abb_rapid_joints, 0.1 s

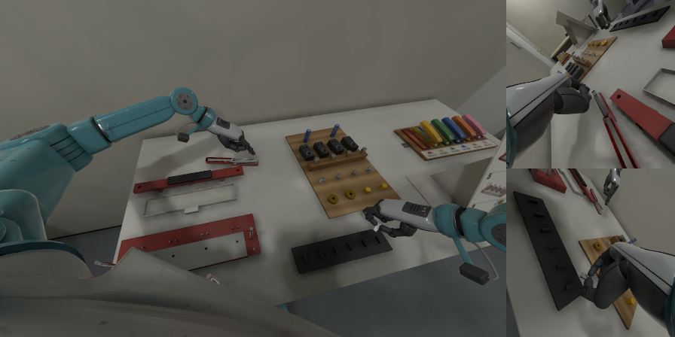R joints 81 75 -91 122 85 -39 -19, 423 -242 28, 0 0 -100, 48 88 0, 0, tips 17 35 106, 19 55 108, 6 44 69. L joints 65 55 -60 96 98 -57 -42, 523 211 53, 2 -10 -99, -34 94 -10, 0, tips 27 -82 89, 21 -110 123, 6 -44 74. Torso joints 224. Base. Camera 173 24 489, 56 20 -80, 33 -94 0
T_ROB_R: MoveAbsJ [80.6,74.9,-91.1,121.7,85.4,-39.2,-18.8], vmax, fine, tool0;
T_ROB_R: g_MoveTo 0.0;
T_ROB_R: Set_thumb [17.3,34.6,106.4];
T_ROB_R: Set_index [19.0,54.8,107.5];
T_ROB_R: Set_middle [6.5,43.7,68.8];
T_ROB_L: MoveAbsJ [65.5,55.3,-60.1,96.3,98.4,-57.3,-42.4], vmax, fine, tool0;
T_ROB_L: g_MoveTo 0.0;
T_ROB_L: Set_thumb [26.5,-81.9,89.2];
T_ROB_L: Set_index [21.3,-109.7,122.6];
T_ROB_L: Set_middle [6.1,-43.6,74.3];
Set_torso [224.3];
Set_base [0.0,0.0,0.0];

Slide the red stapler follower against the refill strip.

T_ROB_R: MoveAbsJ [83.1,71.1,-88.8,124.6,78.4,-43.2,-4.3], vmax, fine, tool0;
T_ROB_R: Set_thumb [18.3,39.6,104.4];
T_ROB_R: Set_index [19.2,50.9,106.3];
T_ROB_R: Set_middle [6.5,43.7,65.8];
T_ROB_L: MoveAbsJ [65.5,55.2,-60.1,96.2,98.4,-57.4,-42.5], vmax, fine, tool0;
T_ROB_L: Set_thumb [26.5,-82.9,87.7];
T_ROB_L: Set_index [21.3,-109.1,123.2];
T_ROB_L: Set_middle [6.1,-43.5,74.4];
